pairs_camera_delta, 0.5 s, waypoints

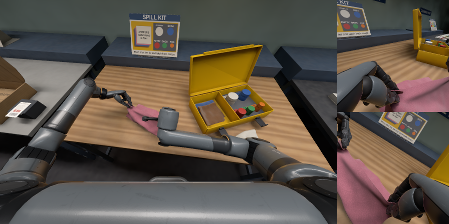R -27 51 626, -14 58 80, 16 -78 60, 0, tips 17 39 124, 24 51 125, 6 49 125, -14 43 56. L -241 -44 690, 55 72 41, -54 69 -49, 0, tips 16 -39 125, 24 -53 126, 6 -52 126, -14 -43 56. Base. Head 0 55. Camera 656, 0 -57 -82

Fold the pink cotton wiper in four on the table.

R: position x=+17 y=-10 z=+53 rotation rx=-7.5 ry=+0.4 rz=+2.5 thumb thumb_x=+2 thumb_y=+20 thumb_z=-7 index index_x=-1 index_y=-11 index_z=-4 middle middle_x=+0 middle_y=-10 middle_z=-5 ring ring_x=+0 ring_y=-1 ring_z=+0 | L: position x=+14 y=-7 z=+49 rotation rx=-6.2 ry=-5.0 rz=+1.9 thumb thumb_x=+2 thumb_y=-23 thumb_z=-8 index index_x=-1 index_y=+14 index_z=-5 middle middle_x=+0 middle_y=+11 middle_z=-6 ring ring_x=+0 ring_y=+0 ring_z=+0 | base forward=+0 left=+0 turn_left=+0.0
